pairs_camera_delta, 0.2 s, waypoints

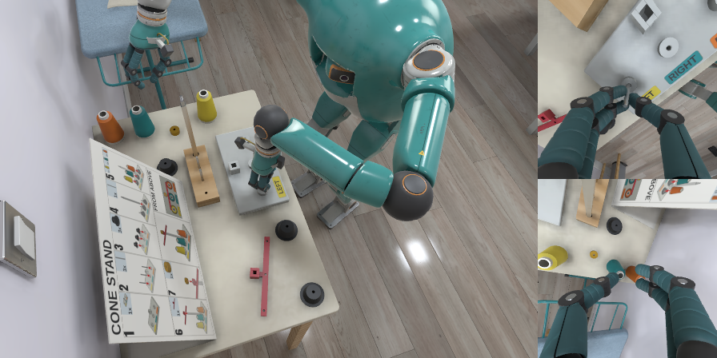R -289 -236 949, -28 68 67, -70 34 -63, 22, tips 0 -20 145, 12 19 146, -12 19 147. L -11 7 1019, -7 52 85, 51 -71 48, 0, tips 0 8 146, 12 -9 147, -12 -4 146. Base. Camera 964, 2 -49 -87

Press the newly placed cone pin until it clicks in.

R: position x=+0 y=+0 z=+0 grip=+1 thumb thumb_x=+0 thumb_y=-1 thumb_z=+1 index index_x=+0 index_y=+0 index_z=+0 middle middle_x=+0 middle_y=+0 middle_z=+0 | L: position x=+0 y=-2 z=-3 rotation rx=+0.0 ry=+0.1 rz=+0.0 grip=+1 thumb thumb_x=+0 thumb_y=-8 thumb_z=-3 index index_x=+0 index_y=+6 index_z=-3 middle middle_x=+0 middle_y=+3 middle_z=-2 | base forward=+0 left=+0 turn_left=+0.0
